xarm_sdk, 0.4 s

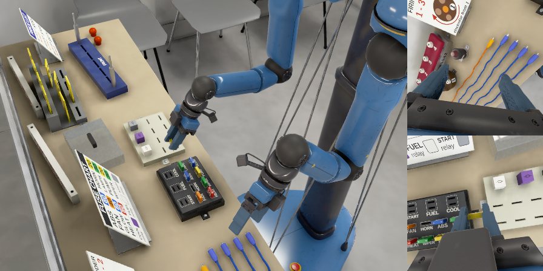R 467 -177 112, 50 -1 -86, -2 -100 0, 28. L 459 271 256, 50 7 -87, -81 -33 -49, 94. Base. Camera 846 779 1216, -32 -61 -72, -89 45 1
right.set_servo_cartesian([467.3, -176.7, 112.0, 179.8, -30.3, -0.8])
right.set_gripper_position(251)
left.set_servo_cartesian([458.9, 270.5, 255.6, -150.5, -6.2, -71.4])
left.set_gripper_position(850)
base.move(0.0, 0.0, 0.0)

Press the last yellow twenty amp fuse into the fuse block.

right.set_servo_cartesian([464.5, -75.1, 110.7, 180.1, -30.1, -0.8])
right.set_gripper_position(161)
left.set_servo_cartesian([458.9, 270.7, 255.5, -150.5, -6.2, -71.4])
base.move(-0.1, 0.0, 0.0)
